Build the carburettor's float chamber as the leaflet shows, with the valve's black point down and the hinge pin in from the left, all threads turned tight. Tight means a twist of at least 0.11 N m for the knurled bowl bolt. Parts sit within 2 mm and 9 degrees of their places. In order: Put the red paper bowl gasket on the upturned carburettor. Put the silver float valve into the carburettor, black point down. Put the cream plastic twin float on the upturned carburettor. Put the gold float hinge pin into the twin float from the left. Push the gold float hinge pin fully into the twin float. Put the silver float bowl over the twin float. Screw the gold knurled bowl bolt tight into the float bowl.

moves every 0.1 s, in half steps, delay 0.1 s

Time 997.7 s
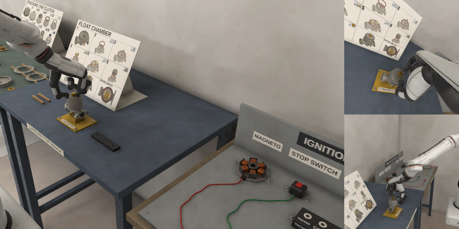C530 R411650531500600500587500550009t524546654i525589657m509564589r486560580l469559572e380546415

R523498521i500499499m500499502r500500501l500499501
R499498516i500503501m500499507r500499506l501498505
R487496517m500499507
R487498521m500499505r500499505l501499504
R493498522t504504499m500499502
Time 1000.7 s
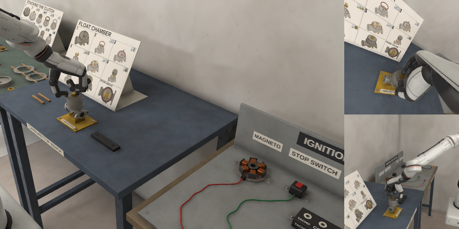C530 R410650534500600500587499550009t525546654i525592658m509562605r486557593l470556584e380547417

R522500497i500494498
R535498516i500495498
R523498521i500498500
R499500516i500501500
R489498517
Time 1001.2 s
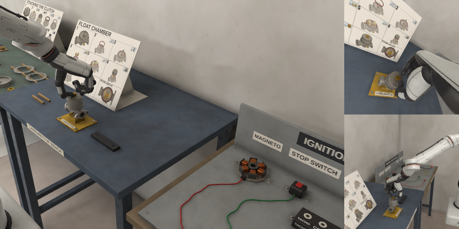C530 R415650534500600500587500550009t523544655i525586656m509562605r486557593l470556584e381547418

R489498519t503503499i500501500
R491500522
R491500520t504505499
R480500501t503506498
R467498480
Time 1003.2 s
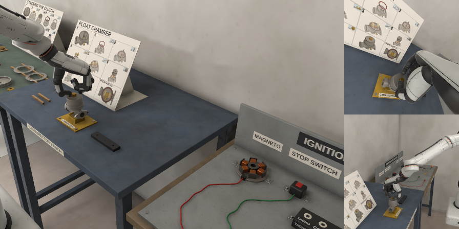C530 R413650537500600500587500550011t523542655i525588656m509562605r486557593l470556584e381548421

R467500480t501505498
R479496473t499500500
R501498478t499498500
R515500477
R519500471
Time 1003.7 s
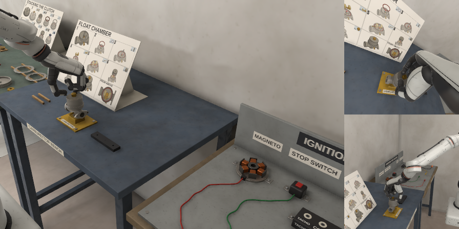C530 R408650536501600501586499550007t525547654i525590657m509562605r486557593l470556584e380547419

R515500471i500495499
R511500479
R506500504i500495498
R503498524i500496498
R501498520
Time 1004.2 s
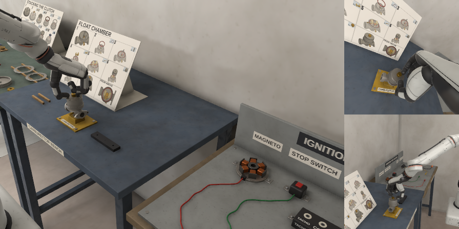C530 R412650532500600500587500550008t524545654i525588657m509562605r486557593l470556584e380546416

R502498506i500498500
R502498498i500501501
hold
hold
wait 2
R496498500
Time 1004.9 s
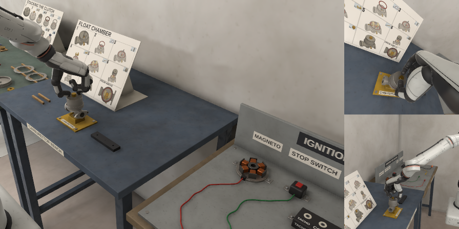C530 R412650535500600500587500550007t524546654i525587657m509562605r486557593l470556584e380547419

R490498503
R488498499
R490498491
R497498482500500502500
R507498476
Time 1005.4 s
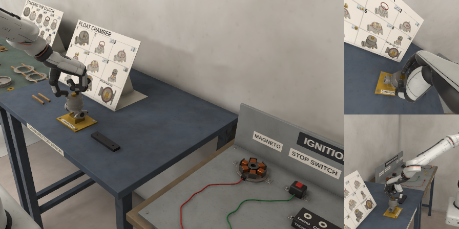C530 R409650535500600500587499550009t524546654i525590658m509562605r486557593l470556584e380547418

R509500474
R509500476i500495498
R522500495
R535498514i500495498
R523498521i500499499
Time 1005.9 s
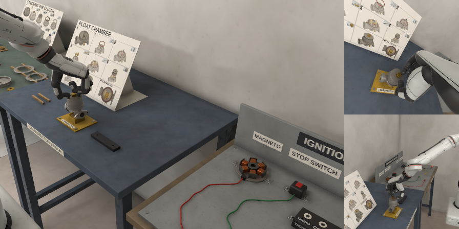C530 R413650532499600500587500550008t524545654i525587656m509562605r486557593l470556584e381546415

R499500516i500500501
R487498517i500501501
R487498521t503503500
R493498522t504504500
R493500518t504505499
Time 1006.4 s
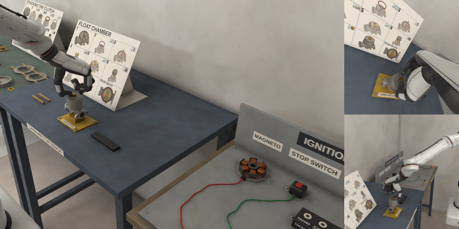C530 R413650537499600500587500550011t523542655i525588657m509562605r486557593l470556584e381547420

R478500499t503507499
R467498482t501505499
R479496475t499500500
R501498478t499498500
R515500477t499498500
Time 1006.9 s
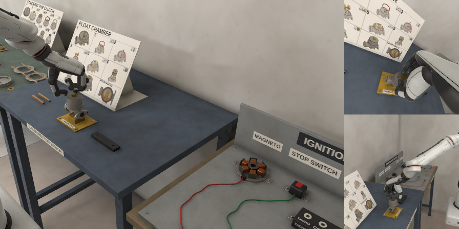C530 R408650536500600501587500550006t525548655i525589658m509562605r486557593l470556584e380547419

R517500471i499497498
R509500472t499499500
R509500478i500495498
R524500495
R535500514i500496499
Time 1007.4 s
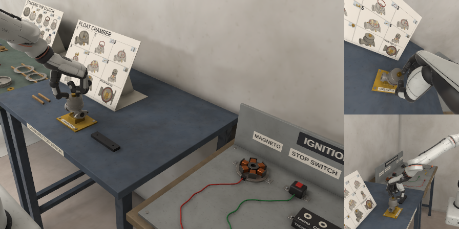C530 R412650531499600500587500550008t524546655i525588656m509562605r486557593l470556584e380546415

R521500521i500499500
R499500516i500501500
R487496517t502502500
R487498519
R491498522t504504499
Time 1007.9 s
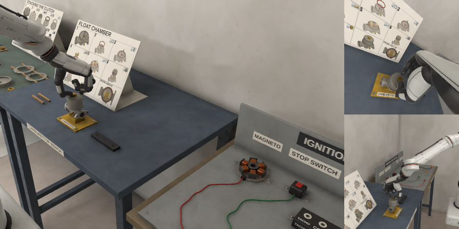C530 R414650536499600500587501550010t522543655i525588656m509562605r486557593l470556584e381547419

R493500520t504505499
R480500501t504506498
R467498480t502505498
R479496473t499500500
R501498478
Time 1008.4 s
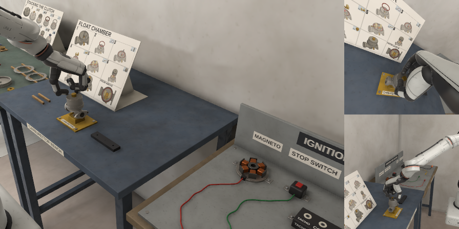C530 R408650536500600500587500550005t526548654i525588656m509562605r486557593l470556584e380547420

R515500477t498498501
R515500471i499497499
R509500472i500496499
R509500478t500499500i500495499
R524502497i500495499
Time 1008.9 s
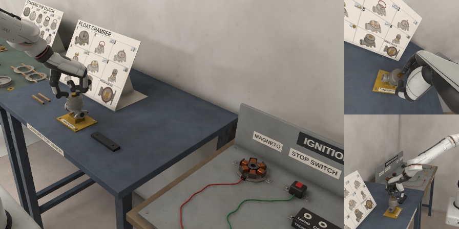C530 R411650531500600500587500550008t524546655i525590657m509562605r486557593l470556584e380546415

R537500516i500496499
R523500521i500499500
R499498516i500501500
R487496517
R487498519t503504499
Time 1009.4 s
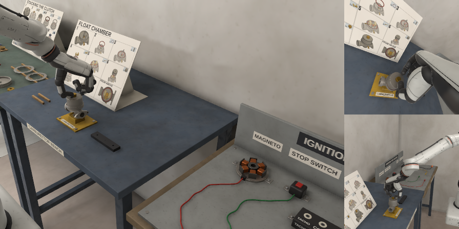C530 R415650535499600500587501550010t522543655i525587656m509562605r486557593l470556584e381547418

R491500520t504504499
R491500520t505505499
R478502501t504506498
R467500482t502505498
R481496475t499500500
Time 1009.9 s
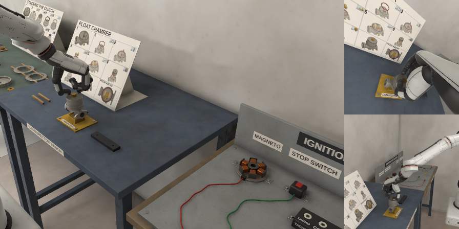C530 R410650538500600500587500550006t526547654i525588656m509562605r486557593l470556584e381548422

R501498478t498498501
R513500477
R515500471i500497499
R513500473i500496499
R511500481i500495499
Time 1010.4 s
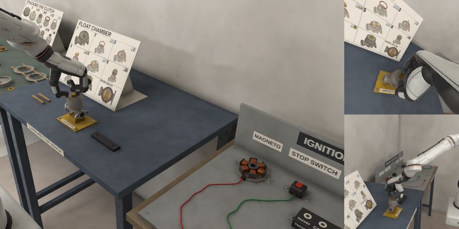C530 R411650533500600500587500550009t524546655i525590657m509562605r486557593l470556584e380547417

R508500502
R505498522i500497499
R503500520
R500500508i500499500
Ri500501500
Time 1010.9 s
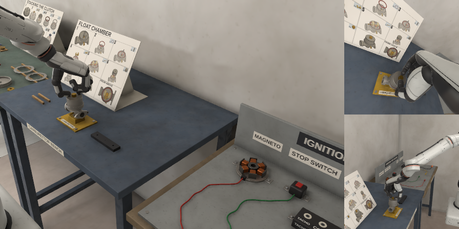C530 R412650535499600500587501550007t524546655i525587656m509562605r486557593l470556584e381547418

hold
hold
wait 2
R504498496
hold
R502498498
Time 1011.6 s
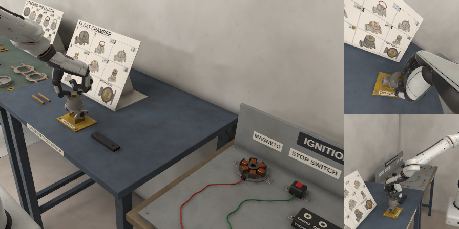C530 R412650535500600500587500550007t524546655i525588656m509562605r486557593l470556584e381547418

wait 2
R500500498t500503500i500497500
R498500498500500498500t500505500i500495500
R498500498
Rt500499500i501495500
Ri500495500
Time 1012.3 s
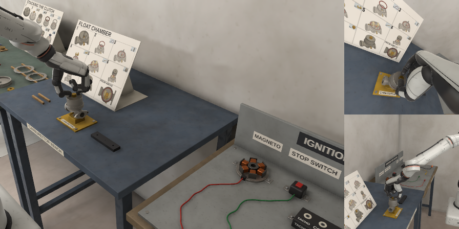C530 R412650535501600500587500550002t524549655i525584657m509562605r486557593l470556584e380547419

R502500498500502500500t501504497i501495497m500500499r500500499l500500499
R500500498500512500500t502511495i502490494m500500496r500500496l500500496
R498500496500522500500t502516493i503486492m500500495l501501496
R498498498500536500500m500500495r500500496l501501496
R498498498500548500500t502516493i503485492m500500496r500500496l501501497
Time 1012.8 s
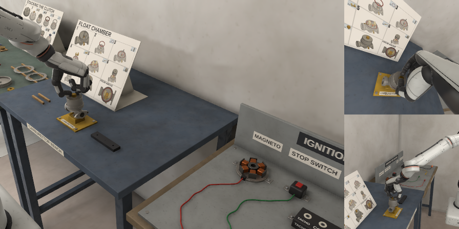C530 R412651535500600500590500544001t524550654i526582656m509562602r486557591l469556582e380548421

R498498498500552500500m500500496r500500496l501501497
R498498498500552500500m500500496r500501496l500501497
R498500498498554500500t503515493m500500496r499501496l500501497
R498500498498554500500m500500496r499501496l500501497
R498500498498552500500m500500496r499501496l500501497
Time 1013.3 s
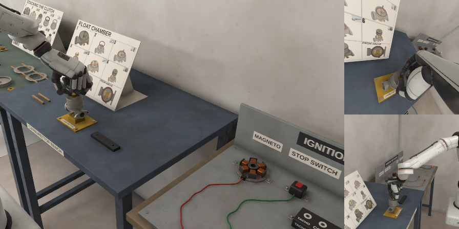C530 R411650535500600501600500495000t524551654i528582657m509562595r486558584l470558576e379552434

R498498498500552500500
R498500500500552500500m500501497r500502498l500501498
R498500500498552500500
R498500500498552500500
R498498500500552500500
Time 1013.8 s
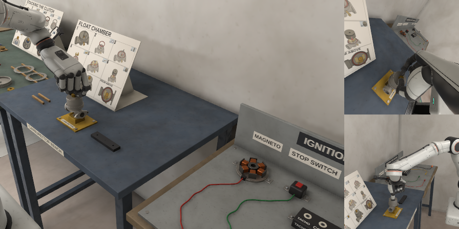C530 R411650535501600500586499448000t524551654i528582657m509563589r486560580l469560572e379559448

R498498500500554502500
R498498500500554502500
R498498500500552500500
R498498500500550500500
R498498500500542502500t504514493i501484491m500501500r500501499
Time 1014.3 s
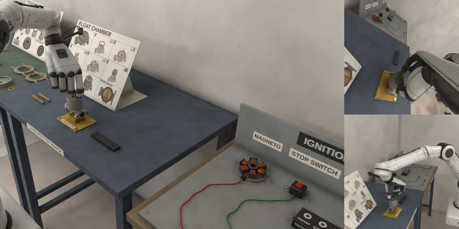C530 R411650535501600500551499414000t524551654i528582657m509563589r486560580l469560572e383569460

R498498500500530502500
R498498500502516500500
R498498498502506500500
hold
hold
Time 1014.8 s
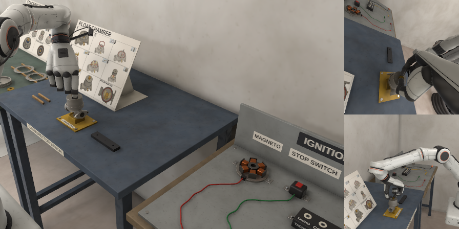C530 R411650535501600500528500404001t524551654i527583657m509564589r486561579l469560572e386573464

R500498496
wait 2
R500498498
hold
R500498496
hold
Rt505515492
Rt503511495i501489494
R498498498t501503499i500497499
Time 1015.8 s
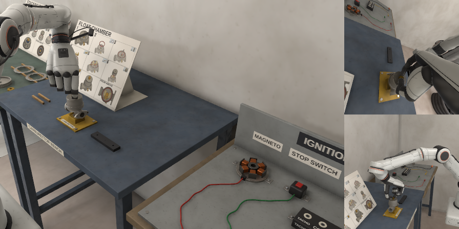C530 R411650535500600500529500404001t524551654i527582657m509564589r486561579l469560572e386573464

R498498500t500499500i500501500
Rt500498500
Rt500497500i500502500
Rt500497500i500502500
Rt500497500i500504500
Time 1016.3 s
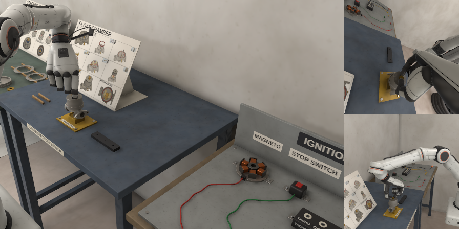C530 R411650535500600500529500404004t524549654i526584657m509564589r486561579l469560572e386573464

hold
hold
Rt500499500i499501499m500498507r500499502l499499502
Ri499500499m500497510r501497509l500497507
Rm500498511r500498507l500498505
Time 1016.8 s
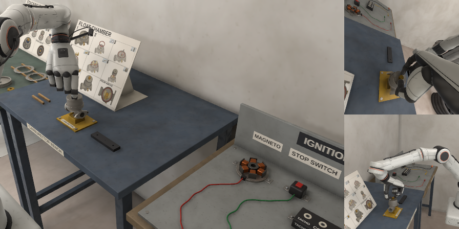C530 R411650536500600500529500404008t524546654i526588657m509563591r486561580l468560572e386573464

Rm500500508l502498507
Rm500501506r499498505l501500504
Rl501500502
Rr500498504l500500502
Rm500500501r500500503l500500502
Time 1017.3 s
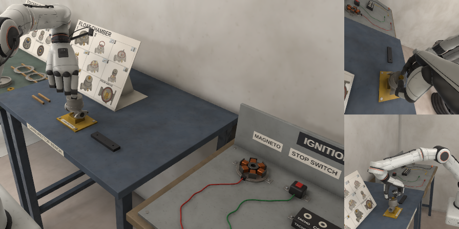C530 R411650536500600500529500404008t524545654i525588656m509562604r486556590l469557581e386573464

Rr500501502
Rr500501502l501499502
Rl501499501
Rl501499501
R500498496500494500500
R500498496500468500500i500499500
R500498496500444500500
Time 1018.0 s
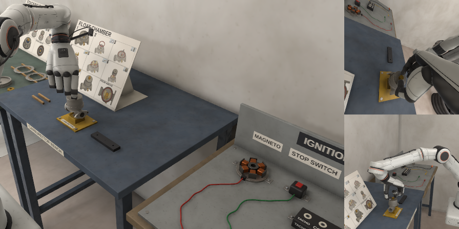C530 R411651536500600500530500405008t524545654i525588656m509561605r486557594l470556584e386573464

R500496494500434500500
R500496494500432500500
R502496496502432500500
R502496496502432500500
R502496496502432500500
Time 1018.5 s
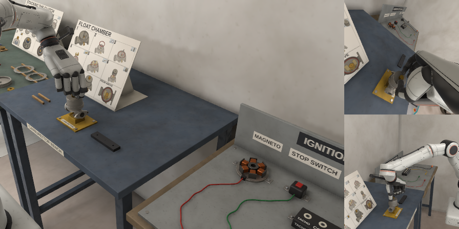C530 R411651535500600499578500438008t524545654i525588656m509561605r486557594l470556584e380562452

R500496496502432500500
R502496496502432500500
R502496496502432500500
R502496496502432500500
R504496496502432500500
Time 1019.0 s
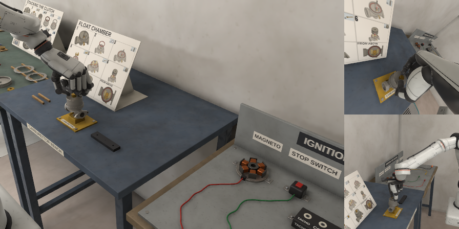C530 R411651535500600499600500497008t524545654i525588656m509561605r486557594l470556584e379552434

R504496498502432500500
R502496498504438500500
R502496498504464500500
hold
hold
